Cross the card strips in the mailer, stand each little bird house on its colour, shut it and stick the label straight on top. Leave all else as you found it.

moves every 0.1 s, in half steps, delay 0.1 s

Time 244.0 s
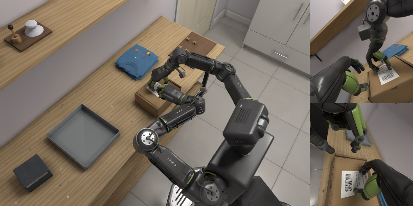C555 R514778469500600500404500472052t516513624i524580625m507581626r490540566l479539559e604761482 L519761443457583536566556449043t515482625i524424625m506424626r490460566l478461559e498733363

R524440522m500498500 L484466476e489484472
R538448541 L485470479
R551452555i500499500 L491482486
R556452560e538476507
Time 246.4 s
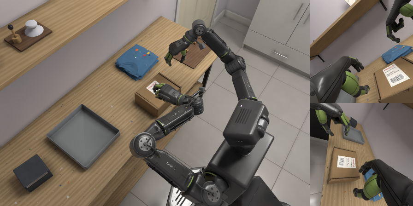C555 R535754492500600500404500472050t516514624i524579625m507579626r490540566l479539559e614750484 L515754438457583536566556449051t515486624i524420625m506421625r490460566l478461559e495729356

done
